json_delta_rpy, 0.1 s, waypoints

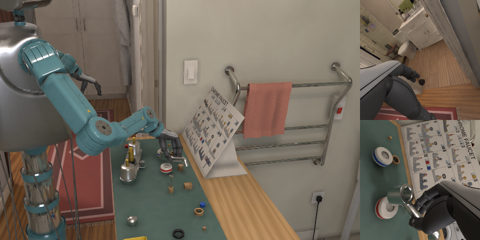R 458 -353 91, 7 -34 -94, 98 18 0, 13, tips 16 32 124, 24 60 126, 7 61 125. L 371 335 162, 0 0 -100, -98 -20 0, 96, tips 15 12 123, 21 -106 124, 4 -106 125. Base. Camera -210 -1383 780, 52 76 -39, 83 -55 2

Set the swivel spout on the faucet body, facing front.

{"right": {"position": {"x": -15.9, "y": 20.6, "z": 13.2}, "rotation": {"roll": -0.6, "pitch": -0.4, "yaw": 21.5}, "grip": 0.00, "thumb": {"thumb_x": 1.7, "thumb_y": 20.9, "thumb_z": -7.2}, "index": {"index_x": -2.3, "index_y": -11.7, "index_z": -4.1}, "middle": {"middle_x": -1.4, "middle_y": -9.7, "middle_z": -4.0}}, "left": {"position": {"x": 0.1, "y": 0.3, "z": 0.1}}, "base": {"forward": -0.2, "left": 0.0, "turn_left": 0.0}}
